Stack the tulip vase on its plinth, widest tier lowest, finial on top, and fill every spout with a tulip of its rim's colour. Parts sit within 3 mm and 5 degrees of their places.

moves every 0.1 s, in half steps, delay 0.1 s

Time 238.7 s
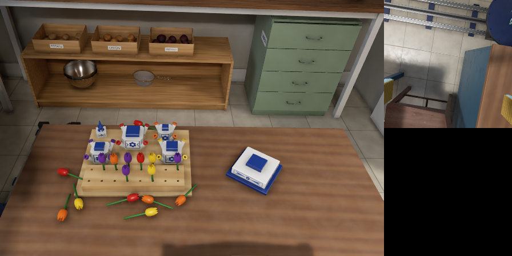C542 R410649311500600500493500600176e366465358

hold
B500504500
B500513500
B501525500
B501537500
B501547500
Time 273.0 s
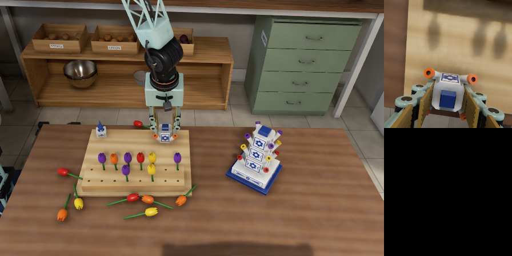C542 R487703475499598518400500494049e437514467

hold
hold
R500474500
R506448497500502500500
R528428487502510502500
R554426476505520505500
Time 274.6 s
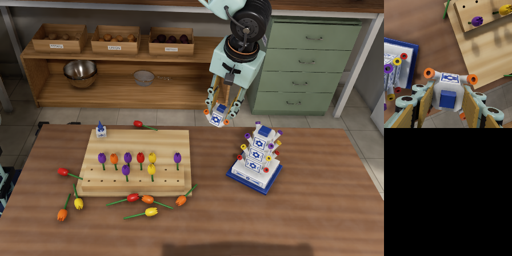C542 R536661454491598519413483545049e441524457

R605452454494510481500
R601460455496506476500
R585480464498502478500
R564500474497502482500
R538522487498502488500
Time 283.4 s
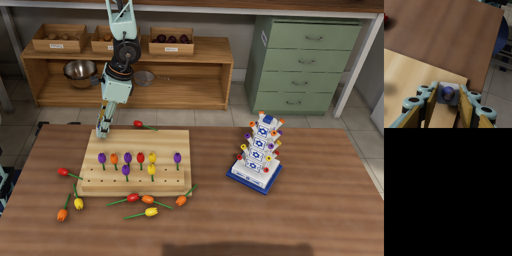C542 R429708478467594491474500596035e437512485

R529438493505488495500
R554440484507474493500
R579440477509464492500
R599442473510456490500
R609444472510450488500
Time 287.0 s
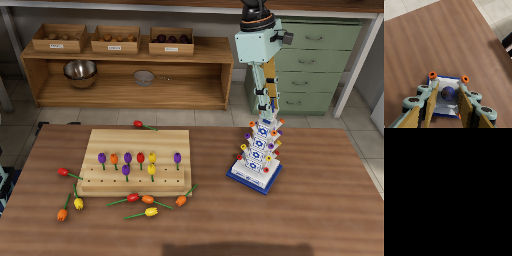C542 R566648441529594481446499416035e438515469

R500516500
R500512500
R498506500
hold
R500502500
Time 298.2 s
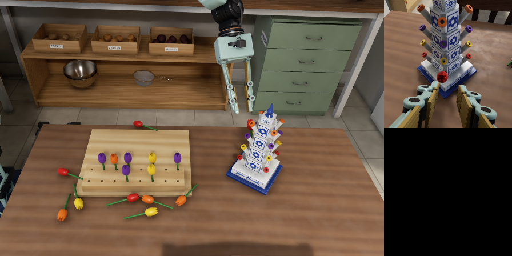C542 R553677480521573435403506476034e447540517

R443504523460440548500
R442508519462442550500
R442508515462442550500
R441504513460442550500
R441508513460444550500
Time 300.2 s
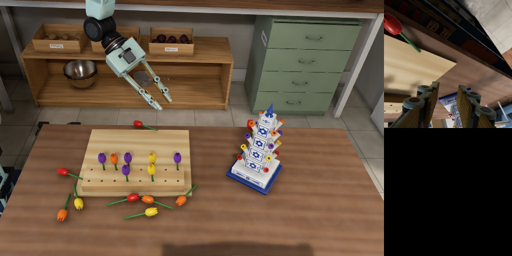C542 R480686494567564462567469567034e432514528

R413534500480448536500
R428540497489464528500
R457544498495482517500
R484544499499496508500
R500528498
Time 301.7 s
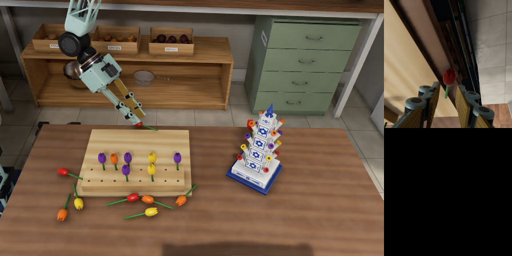C542 R459705494563574476536500593030e442530523

R500524500
R500512500
hold
hold
hold
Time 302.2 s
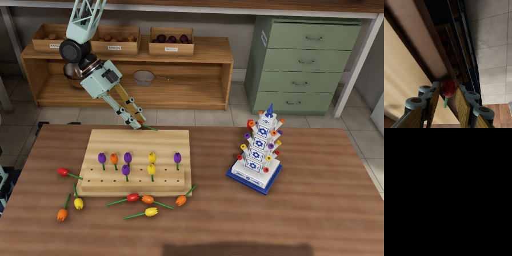C542 R459710493563574476536500593030e444537524

R500500500500500500487
hold
hold
hold
hold
R500500500500500500493
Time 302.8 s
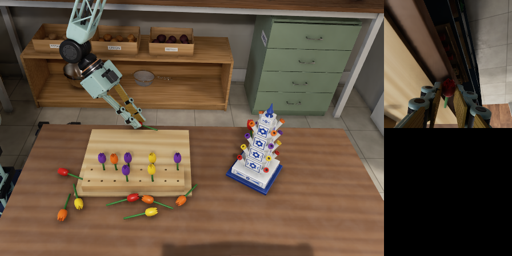C542 R459710493563574476536500593023e444537524

R500500500500500500504
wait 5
R502468500502502498500
R507436495507510493500
R521422482524530485500
R539428470540548476500
R548438463547558471500
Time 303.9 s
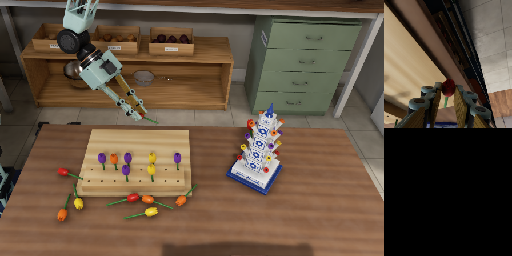C542 R462697491565572475550485585023e440525521

R548444463549560468500
R550454460549560467500
R550460460551558466500
R550464462551556466500
R550468460551556466500
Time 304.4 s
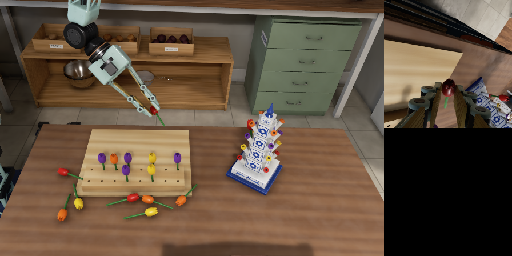C542 R476684480569565470572436527023e435512509

R550472460552556464500
R550474460552554464500
R550476460554552463500
R550478460554552463500
R554482460554552462500
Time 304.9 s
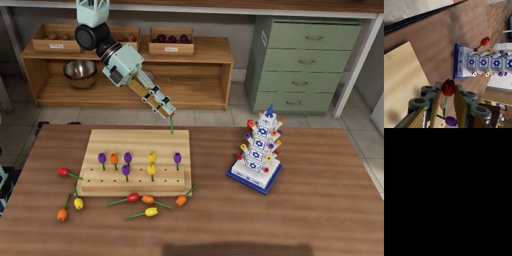C542 R490676469573559464542421455023e434509500

R554484462554550462500
R553486460555550459500
R553488458555548459500
R553490458555546459500
R555492457555546459500
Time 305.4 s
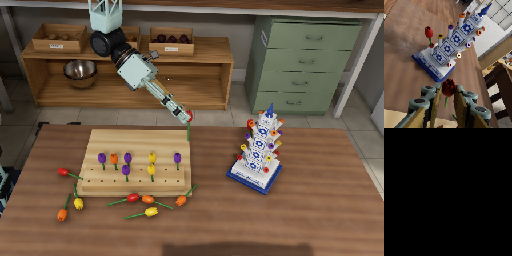C542 R505672457574552458483455413023e436510493

R559496456555544457500
R561498456555544455500
R565502453557542455500
R567506453555540455500
R565514457547534459500
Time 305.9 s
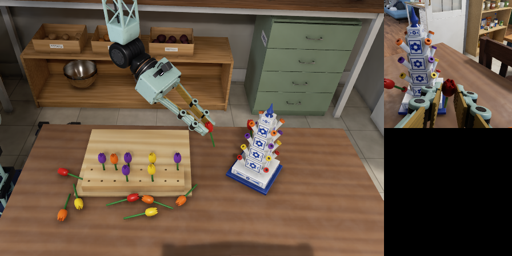C542 R522672445575546453439520423023e439516486

R561520466538528464500
R547526479522514478500
R533528492506504491500
R516518499
hold
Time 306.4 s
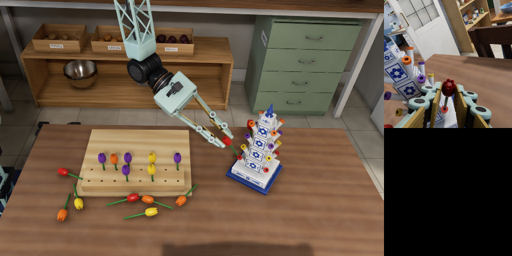C542 R535678438576541449435550443023e445527481

hold
hold
R502506502
R504510501
R509516502
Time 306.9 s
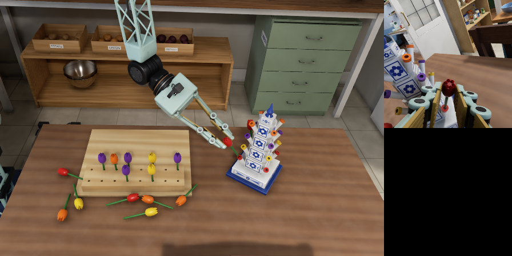C542 R536679438576541450435550442023e446529481

R513522504
R517526505
R517526503
R511520502
R504510501
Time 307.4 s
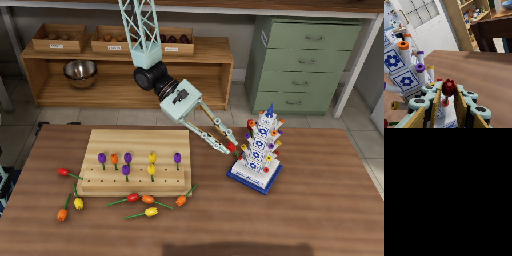C542 R540685439576541449435550442023e448535482

R502504502
R500502500
hold
hold
R500500500500500500510
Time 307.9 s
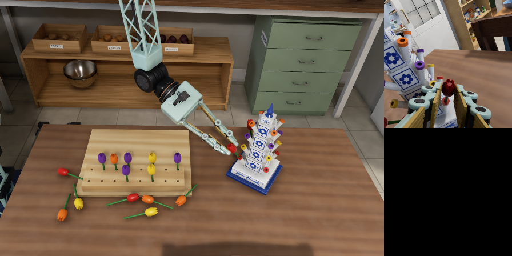C542 R540686439576540450436550442023e449537482

hold
hold
hold
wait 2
R478488514
R452476527502500502500
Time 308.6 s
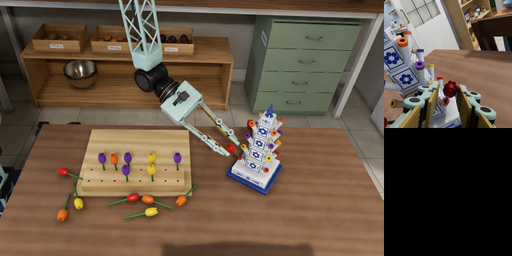C542 R540686439576540450435550442034e449537482

R423468535511506504500
R402472528520514509500
R386478519530524509500
R377484507540534507500
R373492497544542506500
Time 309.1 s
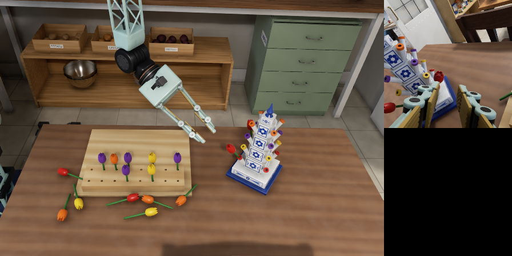C542 R518679447571550450429555456034e441520488

R372496491544548506500
R372500487546554506500
R373502483545560504500
R370502481545564502500
R373504483545568502500
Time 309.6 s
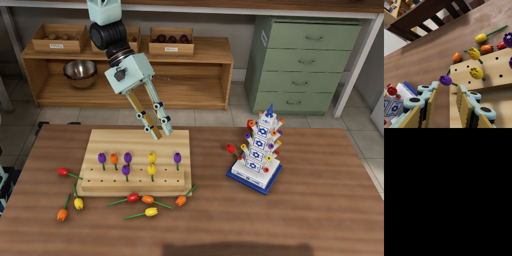C542 R483678444549572450423562515034e429500486

R370506481545572502500
R372506479543574502500
R374510479539576503500
R372514479537578503500
R374518479535578504500
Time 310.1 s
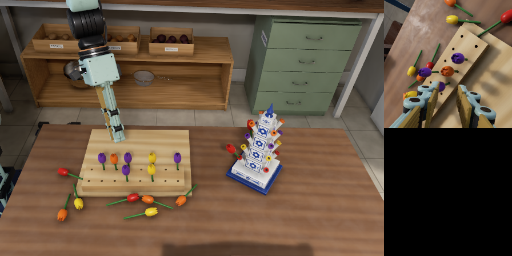C542 R448679440521589460459545579034e418486474

R372524477534578506500
R376534478530576509500
R386546478527570511500
R413558482519550513500
R438564485512528512500
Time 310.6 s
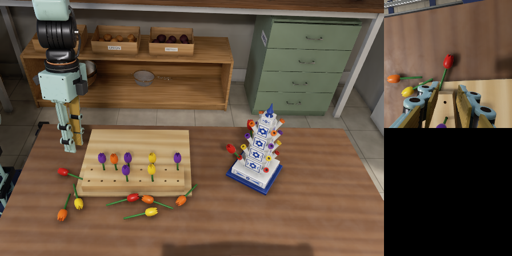C542 R416686434498598481523519595034e413485452

R464558492506512509500
R483544495
R494524499
hold
hold
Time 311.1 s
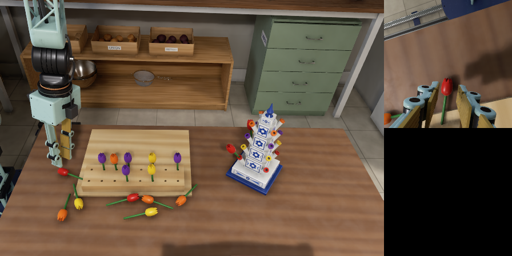C542 R407699432490599487535515593034e420497441

R500500500
hold
hold
R499520496500500500496
R497538494
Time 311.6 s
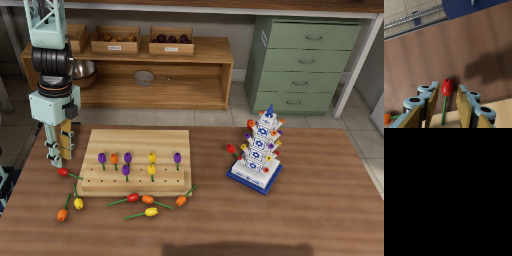C542 R407699432490599487534516593034e420498441

R499542492
R497534494
R497526496
R498522498
R498510498
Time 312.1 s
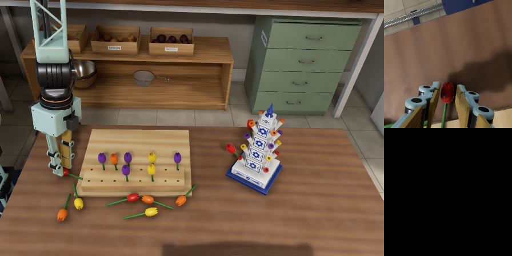C542 R406709430490599487535516593030e426508437

hold
hold
hold
R502500500500500500487
hold
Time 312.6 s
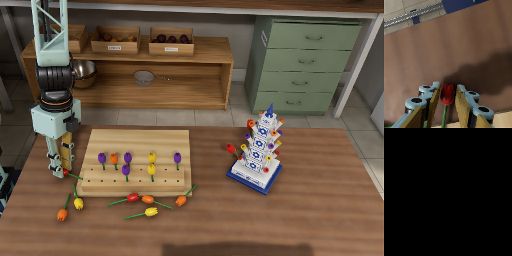C542 R406710430490599487534516593030e427509436

R500500500
hold
hold
hold
hold
R500500500500500500504
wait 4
R500464500
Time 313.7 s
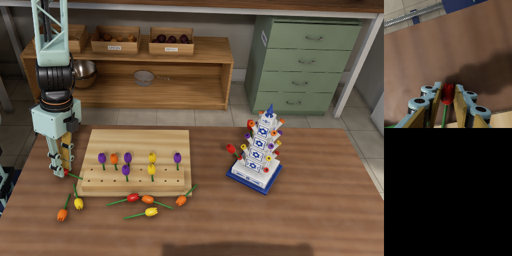C542 R406710430490599487534516593023e426509436

R502424500
R511404506497492496500
R529406513493478493500
R552410527487460494500
R576414537482442493500
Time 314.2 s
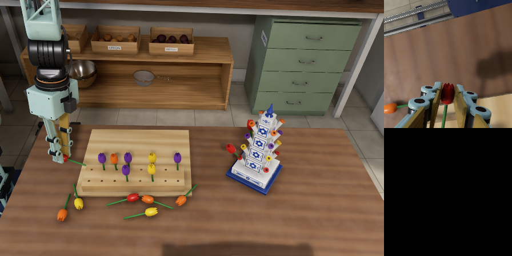C542 R410691431494599484528517595023e414490444

R596424543479434496500
R606432543477432496500
R612438546475432497500
R617444547473432497500
R619450547471432499500
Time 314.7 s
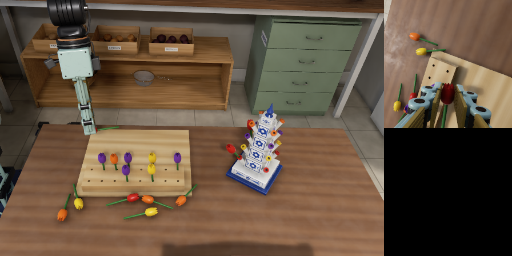C542 R435671442512594468471534589023e406475472

R620454545469434500500
R622460544466436502500
R622462544464438503500
R624466544462440505500
R626470542458442506500
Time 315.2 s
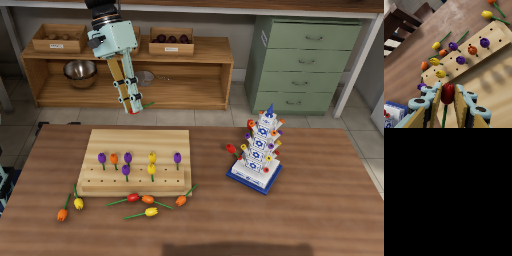C542 R467659454531584455426551543023e407475490

R627472539456446506500
R627476539455448508500
R629478537453452511500
R631484535453456511500
R630486531451458511500
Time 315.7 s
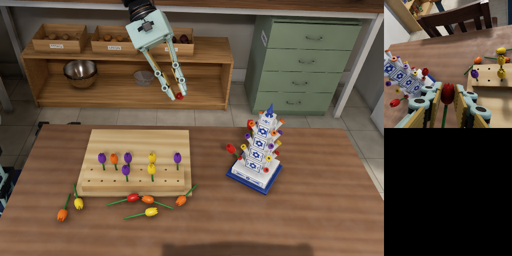C542 R501652465546569444412544483023e416485505

R629488529449462511500
R631492525450466513500
R632496522450470513500
R631500516450474513500
R630506512450476513500
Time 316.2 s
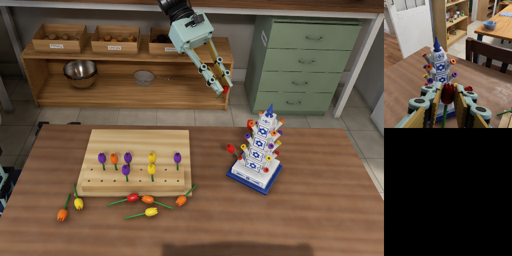C542 R537650472553552433418510443023e430506515

R627512507453482511500
R622512500457486510500
R610518492461488509500
R601522485465492507500
R592524481466494504500
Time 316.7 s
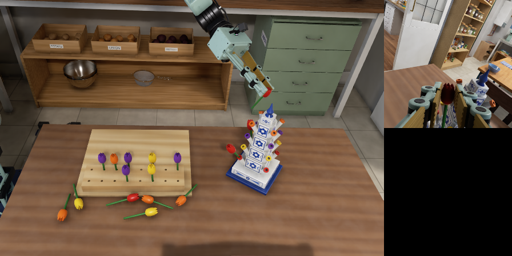C542 R570653473553533422427472438023e446539520

R581528475470496504500
R569532469474496503500
R556534463478498500500
R545538457482500499500
R538540454484502499500
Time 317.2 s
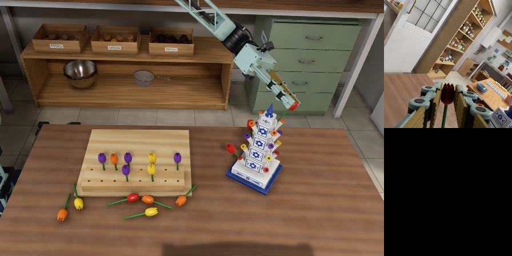C542 R591661466548519415428453449023e455577518

R523548451486502499500
R509558450487502498500
R496554458
R489544474494498501500
R488524490
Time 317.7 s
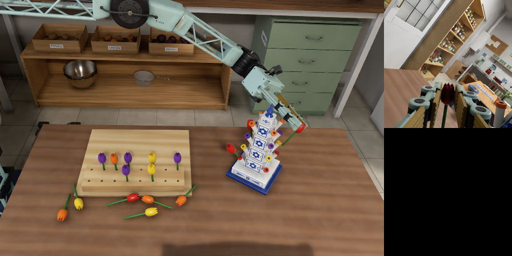C542 R596674453544511411426448457023e457606512

hold
hold
R500500500502500502500
hold
hold
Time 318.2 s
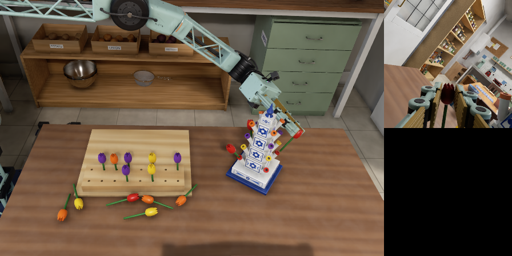C542 R594677452545511411427447457023e457606511

R498498498504504501500
R498498498507506503500
R498502500505504503500
R498506500
R492512499
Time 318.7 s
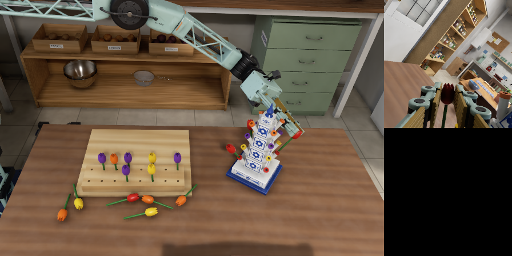C542 R594677452542515411427447457023e457606511

R485520497
R483526495
R483528495
R489520498
R496510499
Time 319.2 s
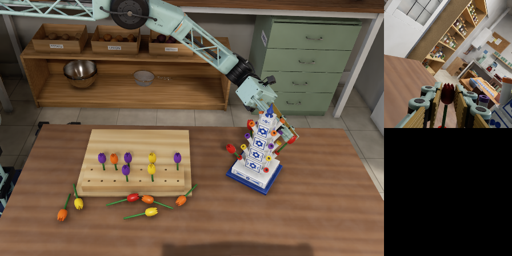C542 R590683451543514411427447457023e457605511

hold
hold
R500502500502500500510
hold
R500500500500500500500
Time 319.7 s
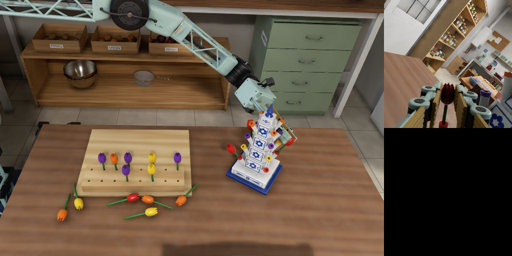C542 R590684451542515411427447457023e457606511

hold
hold
hold
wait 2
R487494527
R473488554502500500500
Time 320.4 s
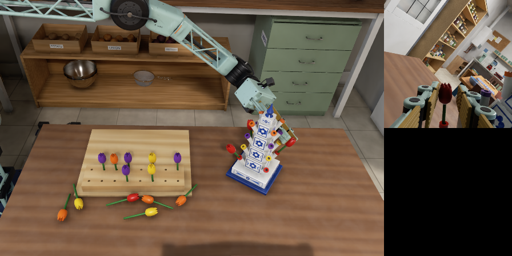C542 R590684451542515411427447457034e457606511

R464470570511502496500
R459460567523506492500
R452446562532510486500
R446440549540518476500
R441438535547526471500
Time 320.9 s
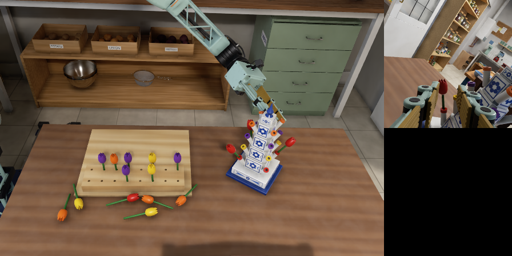C542 R580676468544523413423460451034e455580521

R435438524551534466500
R429440511554540463500
R424446498556546461500
R420450486555552459500
R419458478554558460500
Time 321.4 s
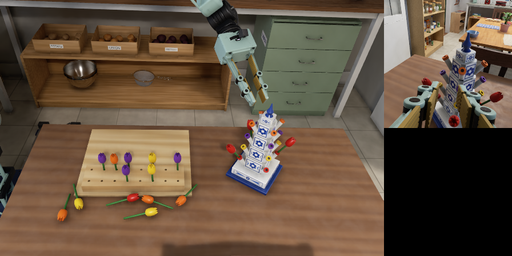C542 R561660473534547419406512468034e447542521

R420464472552562460500
R420470466548566463500
R422476462546570463500
R423484459544572463500
R425488457540572466500
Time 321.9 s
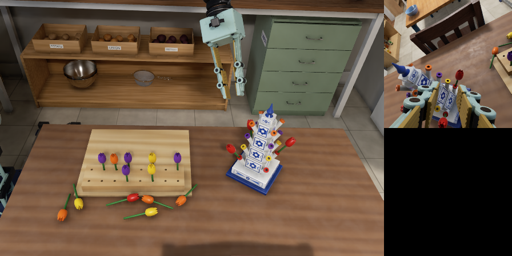C542 R540651466518571432421552533034e436514509

R428492452537574469500
R430496452535576471500
R430500452533578471500
R430502452532578474500
R434506449530580476500
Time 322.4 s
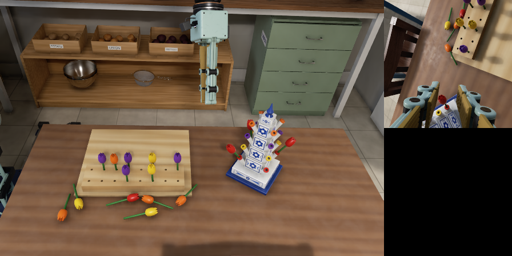C542 R520649453505587451484549585034e428498491

R435510447527582479500
R436512449525582479500
R436516449523582481500
R435518447521582484500
R437522447521584484500
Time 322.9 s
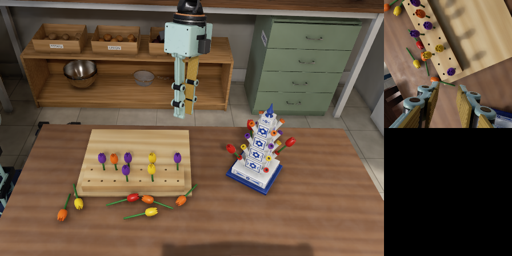C542 R502652440497596472559525577034e420489473

R437524447520584486500
R439526444518584488500
R441532446517584491500
R439534446515584493500
R439540444513584495500
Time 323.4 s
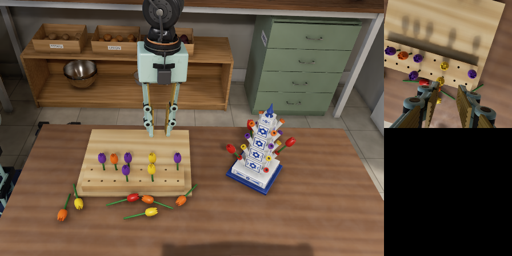C542 R485659425496600491599505511034e414486453

R441544444514584497500
R443550444514584499500
R441558444513582502500
R441570444511582504500
R441582446509582504500
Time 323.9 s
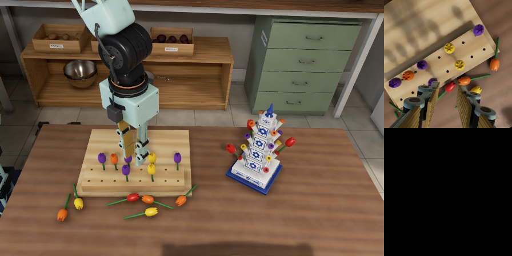C542 R469673410498600507575506435034e410491432

R447586455507568507500
R462584468505538507500
R477574484503516506500
R487558496501504504500
R494538503
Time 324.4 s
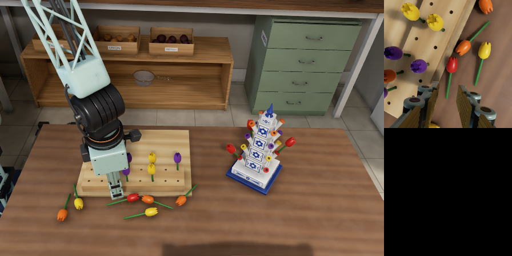C542 R457695399497599516533516407034e413506414

hold
hold
R500498500
hold
R500510502500500502479
